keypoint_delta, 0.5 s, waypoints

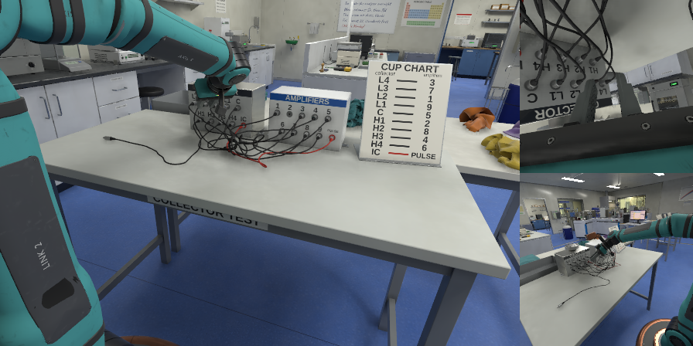R -161 224 956, -41 62 67, -85 0 -52, 27. Camera 364, 1 43 90, 100 -3 0

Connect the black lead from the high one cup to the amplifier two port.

R331539555402495438443495401
